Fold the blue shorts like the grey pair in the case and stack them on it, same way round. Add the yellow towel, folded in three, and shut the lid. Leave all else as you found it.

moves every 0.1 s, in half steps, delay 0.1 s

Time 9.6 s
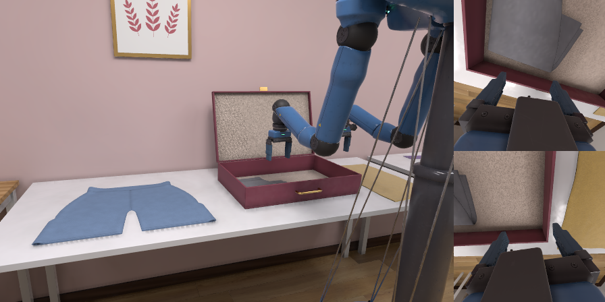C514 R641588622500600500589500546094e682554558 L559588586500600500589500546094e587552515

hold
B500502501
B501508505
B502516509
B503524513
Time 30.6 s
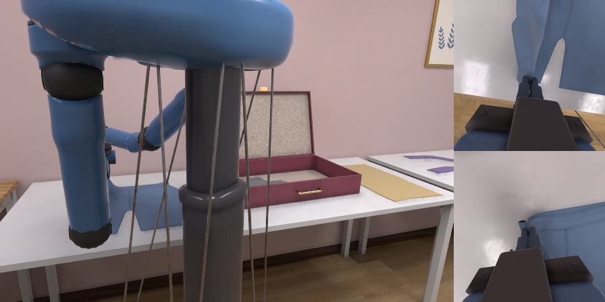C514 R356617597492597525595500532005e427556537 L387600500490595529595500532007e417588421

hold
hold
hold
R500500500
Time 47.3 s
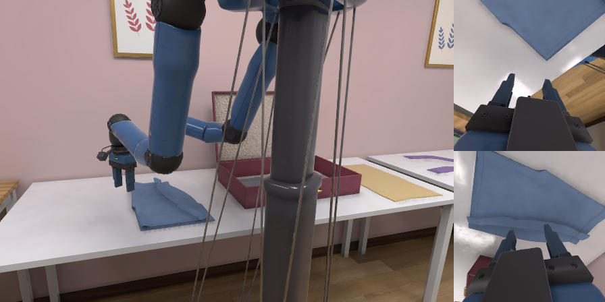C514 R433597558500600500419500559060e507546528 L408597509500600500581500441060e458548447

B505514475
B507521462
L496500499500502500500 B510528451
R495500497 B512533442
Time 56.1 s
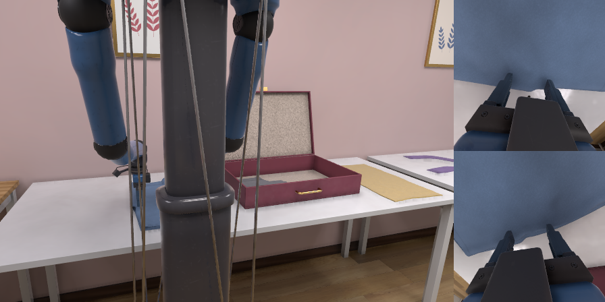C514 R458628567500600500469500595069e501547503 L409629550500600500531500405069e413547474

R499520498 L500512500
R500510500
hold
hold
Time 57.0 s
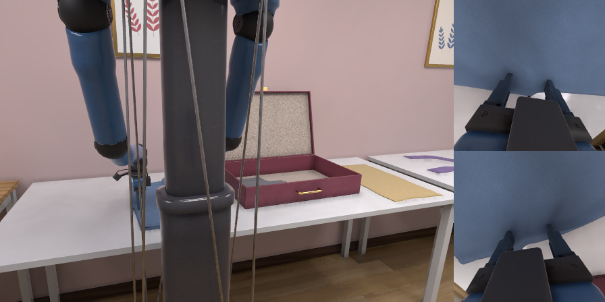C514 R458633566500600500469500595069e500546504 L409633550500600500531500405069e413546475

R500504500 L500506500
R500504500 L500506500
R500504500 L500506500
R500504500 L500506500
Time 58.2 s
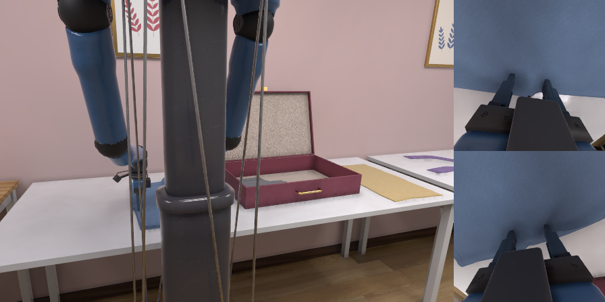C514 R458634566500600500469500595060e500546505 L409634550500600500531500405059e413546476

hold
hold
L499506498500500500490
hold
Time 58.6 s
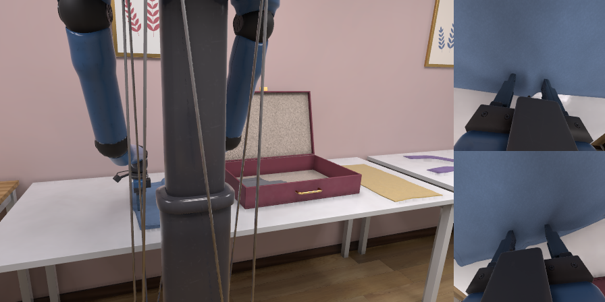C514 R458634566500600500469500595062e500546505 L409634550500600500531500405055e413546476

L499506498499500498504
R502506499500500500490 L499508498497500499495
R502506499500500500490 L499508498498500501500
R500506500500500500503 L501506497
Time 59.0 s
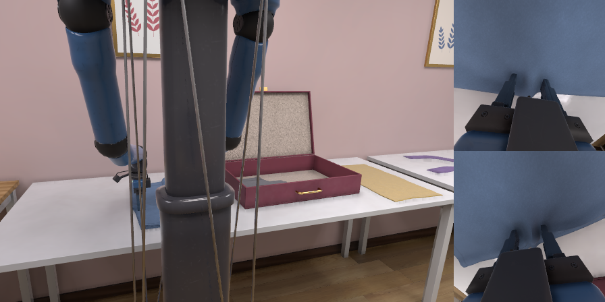C514 R458634566500600500469500595046e500546505 L409634550500600500531500405052e413546476

L501506497500500500490
hold
L499506498500500500503
R502506499499500498490 L499506498498500501494
R502506499500500500490
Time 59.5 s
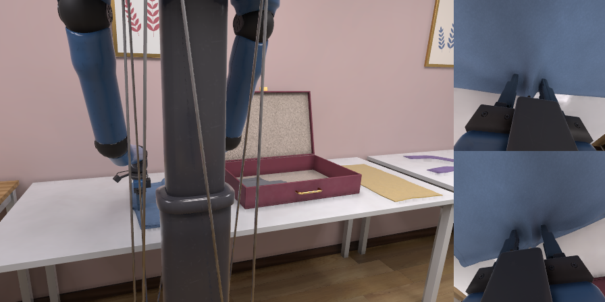C514 R457634566500600500469500595049e500546505 L409634550500600500531500405046e413546476

R502506499500500500490
hold
hold
hold
hold
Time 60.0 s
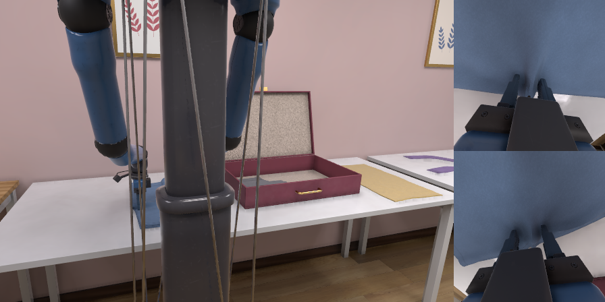C514 R458634566500600500469500595049e500546505 L409634550500600500531500405040e413546476

hold
R500506500500500500503
hold
R500506500500500500494 L499506498500500500492
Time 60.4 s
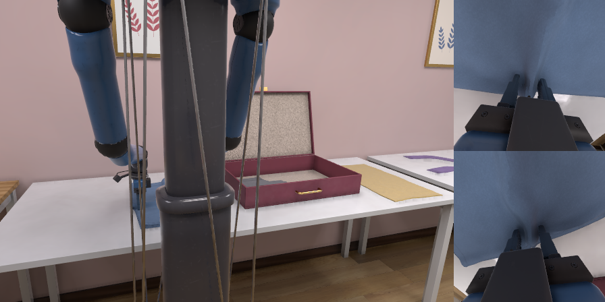C514 R458634566500600500469500595039e500546505 L409634550500600500531500405040e413546476

hold
R502506499500500500490 L499506498499500498492
hold
R502506499499500498493 L500506500498500501492
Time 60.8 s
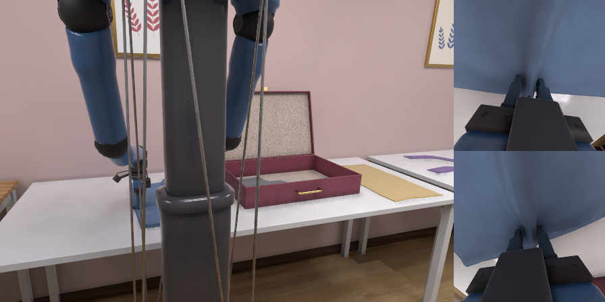C514 R458634566500600500469499595032e500546505 L409634550501600500531500405033e413546476

hold
R500508500500500500492 L499506498498500501493
hold
R500506500500500500492 L499506498500500500492
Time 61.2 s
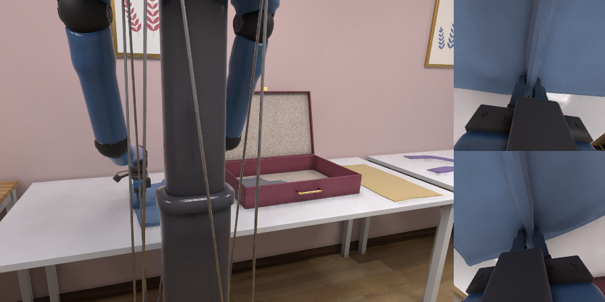C514 R458634566500600500469500595019e500546505 L409634550500600500531500405019e413546476

hold
R502508499500500500493 L499506498498500501493
R502506499500500500493 L499506498498500501493
R502508499500500500495 L499506498500500500494
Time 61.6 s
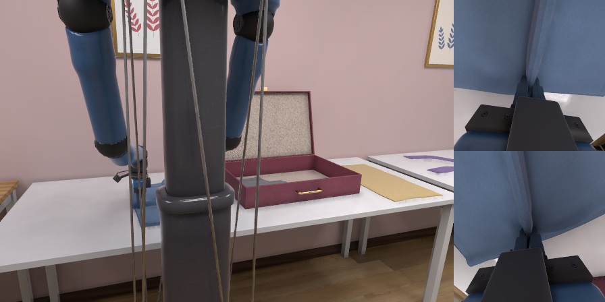C514 R458634566500600500469500595011e500546505 L409634550500600500531500405012e413546476

R502508499500500500495 L499508498500500500494
R502508499500500500495 L499508498498500501494
L499506498
hold
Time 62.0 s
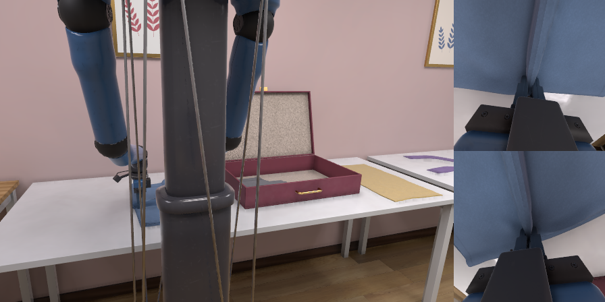C514 R458634566499600501468499595010e500546505 L409634550500600500531500405012e413546476

hold
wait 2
R502504499 L499504498
R502500499 L499498498
R500492500 L500490500500500500500
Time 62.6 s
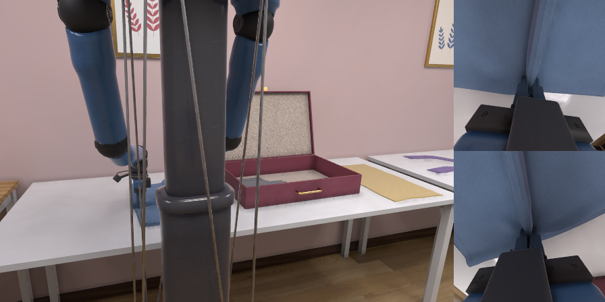C514 R458633566500600501468499595010e500546505 L409634550500600500531500405012e413546476

R501482502502500499500 L498480501502500499500
R501470502504500501500 L498468501503500501500
R501462502 L501460502503500501500
R499452503504500501500 L499452504504500501500
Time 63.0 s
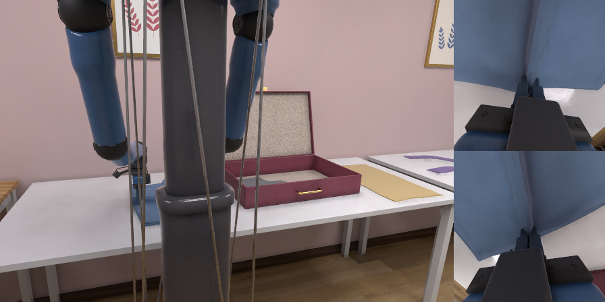C514 R457628567499600502468498595009e501547503 L409629550499600502531502405012e413547473

R497446505504500501500 L497446505504500501500
R498440507505500503500 L496440508505500503500
R497434511507502502500 L497436509507500502500
R497434509507502502500 L497436509507500502500
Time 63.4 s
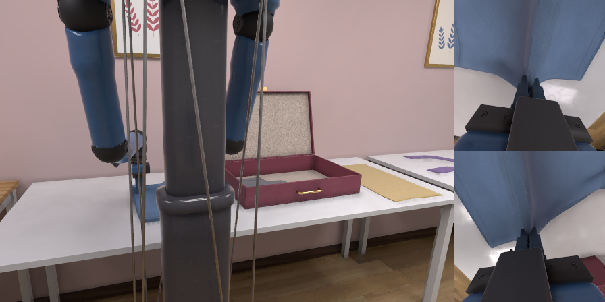C514 R457616568498600506469493595008e503548500 L408616552498600506531506405012e413548469

R497436509507500502500 L497436509507500502500
R496436512509500503500 L496436512508500504500
R494436515512500504500 L494436515510500505500
R495438516512500504500 L495436516512500504500
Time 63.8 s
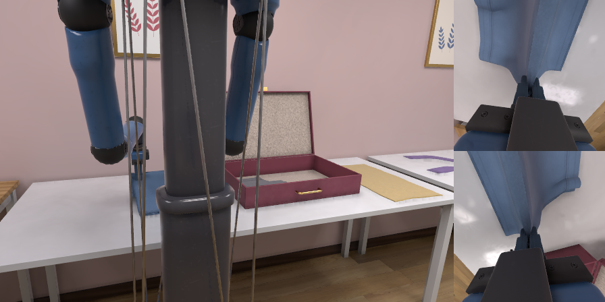C514 R456601571496599513469486594008e504549498 L407601554496599512531513406011e414549467

R495440516512500504500 L495438516514500504500
R496438518514500504500 L494440519514500504500
R494438519514500504500 L494440519512500504500
R492440521514500504500 L494440521512500504500
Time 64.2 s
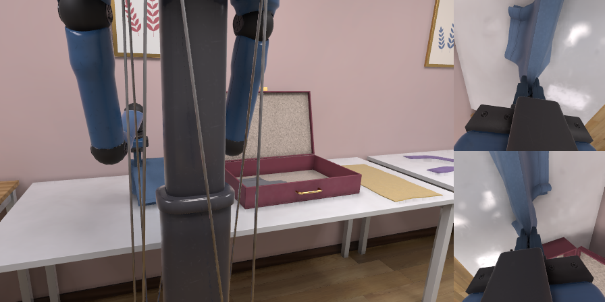C514 R455588575493597523470476592008e505549498 L406588558493597523531524408011e414549467

R492440521514500504500 L492440521514500504500
R493440523512500504500 L491440524515500506500
R493442523512500504500 L491440524513500506500
R492444526514500504500 L492442526512500504500
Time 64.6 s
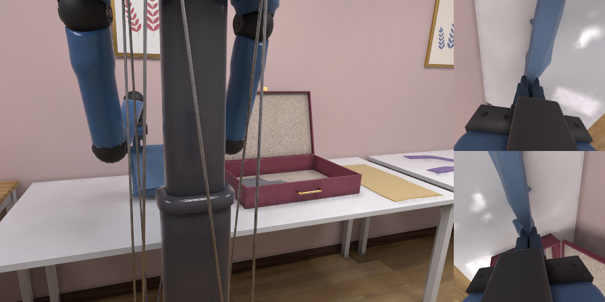C514 R453574580489594532470466589008e503548500 L404574563489594532529534411011e414548469

R490442527514500504500 L492444528514500504500
R490442528514500504500 L490444528514500504500
R490444528514500504500 L490444528514500504500
R490446528515500506500 L490446528512500504500
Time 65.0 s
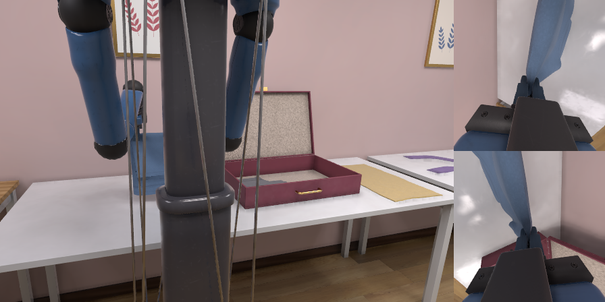C514 R451562586487590542471456585008e500547503 L402562570487590542528544415011e413547474

R490448528515500506500 L490448528513500506500
R492454528512500504500 L490452528512500504500
R492458526509500503500 L492458526511500503500
R491464524509500503500 L493464523509500503500
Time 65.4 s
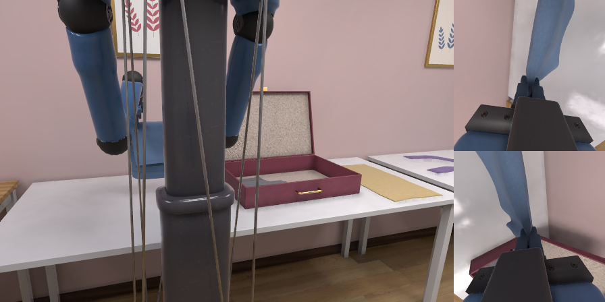C514 R449551592484585550473448581008e498545507 L400551576484585549527552419011e413545479

R494470519509500503500 L494472519508500504500
R496476514507500502500 L494476515507500502500
R497482509505500503500 L497482509507500502500
R498488507504500501500 L498488507
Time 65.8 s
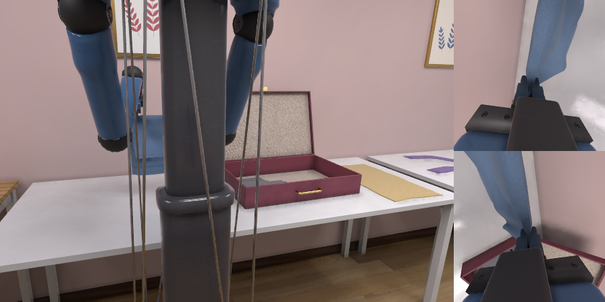C514 R448545596482582554474443578008e496543511 L399545580482582554526557422011e413543483

R497492505 L499492504
hold
R500498500 L500498500
hold
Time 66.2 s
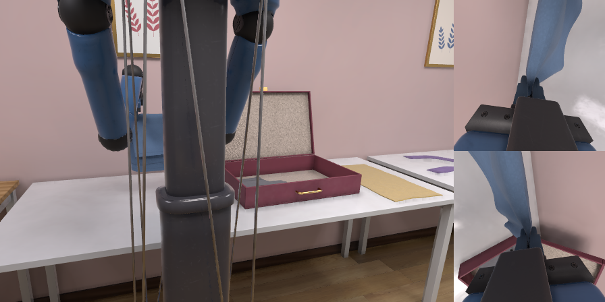C514 R447544597482581555474442577008e495543511 L398544581482581555526558423011e413543484

hold
hold
hold
R501496497 L501498497
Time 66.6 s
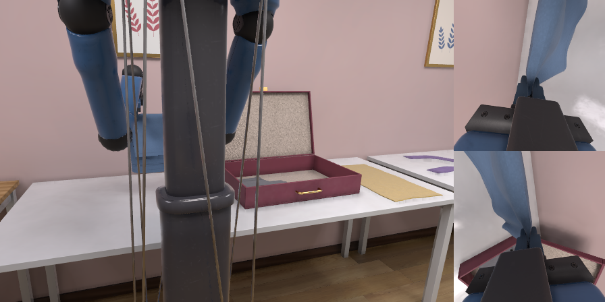C514 R447544597482581555474442577008e495543511 L399544581482581555526558423011e413543484

L501496497
hold
R502498499
hold
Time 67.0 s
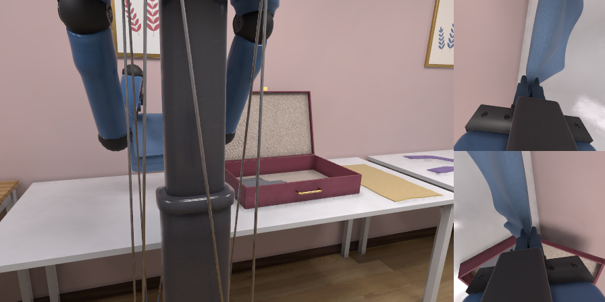C514 R447544597482581555474442577008e495543511 L399544581482581555526558423011e413543484

hold
hold
hold
hold
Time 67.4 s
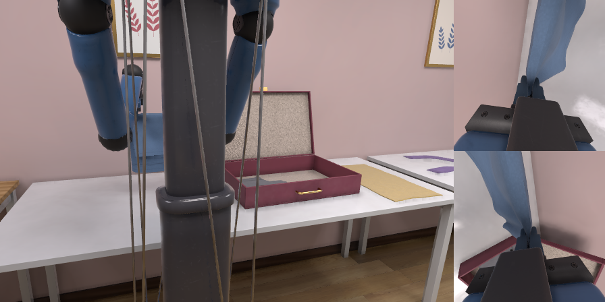C514 R448544597482581555474442577008e495543511 L399544581482581555526558423011e413543484

hold
hold
hold
hold
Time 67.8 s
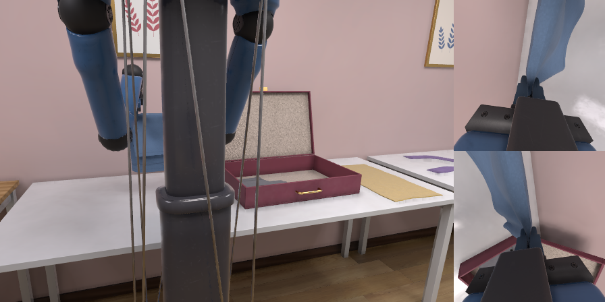C514 R448544597482581555474442577008e495543511 L399544581482581555526558423011e413543484

hold
hold
hold
hold
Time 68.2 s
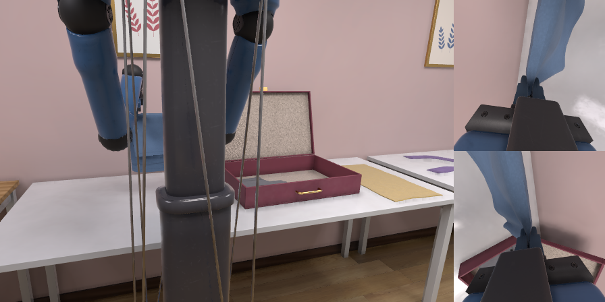C514 R448544597482581555474442577008e495543511 L399544581482581555526558423011e413543484

hold
hold
hold
B500496500
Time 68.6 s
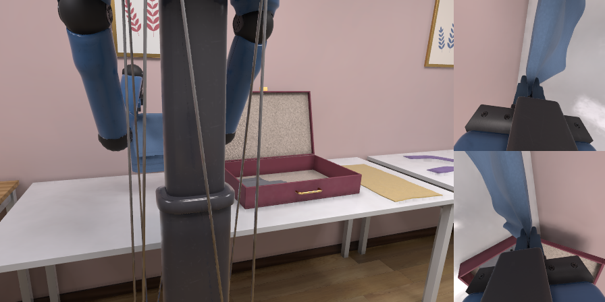C514 R448544597482581555474442577008e495543511 L399544581482581555526558423011e413543484

B500491500
B500484500
B499478499
B499471499
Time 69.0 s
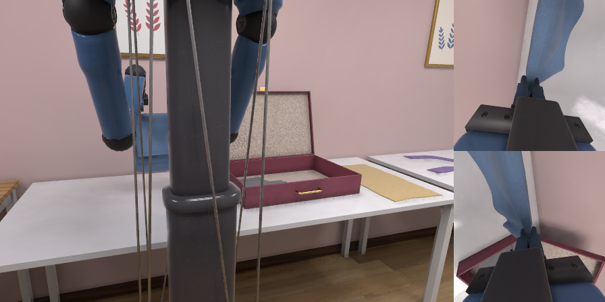C514 R451544599483581556474442577008e499543513 L403544582482581555526558423011e416543485

B499466500
B499460500
B499456500
B499451500
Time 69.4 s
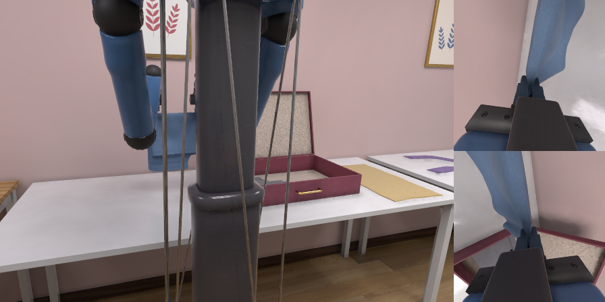C514 R468544603482581555474442577008e513543517 L419544587482581555525558423011e431543490

B499448500
B499445500
B499443499
B499441499
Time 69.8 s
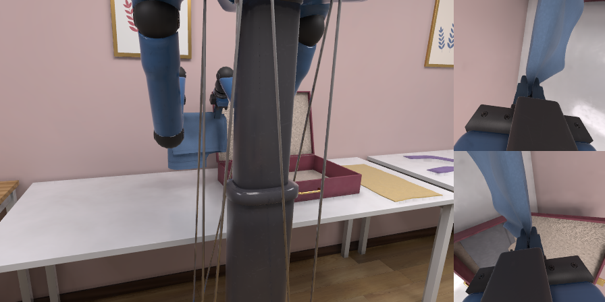C514 R490544611482581555474442577008e535543524 L441544595482582555525558423011e452543496

B499439500
B499439500
B499440500
B499441500
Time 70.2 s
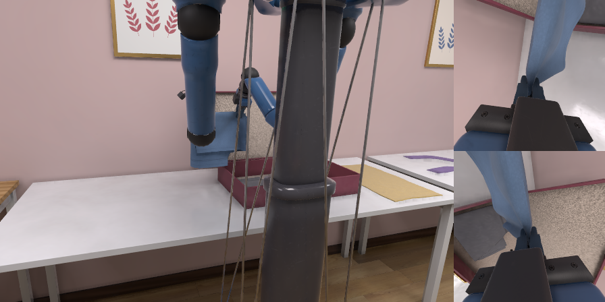C514 R517544619482581555474442577008e561543532 L468544603482581555525558423011e478543505

B498443500
B498445499
B499449499
B499452500
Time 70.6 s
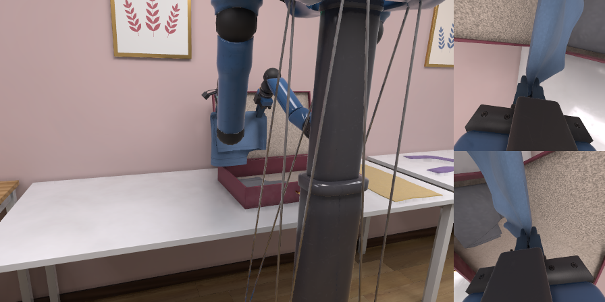C514 R541544626482581555474442577008e585543539 L492544610482581555525558422011e503543512

B499457500
B499462500
B500468500
B500473500
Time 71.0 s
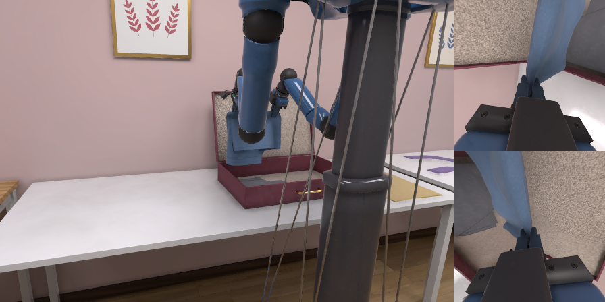C514 R559544632482581555474442577008e604543545 L510544616482582555525558422011e521543518

B500479500
B499486500
B499492500
hold
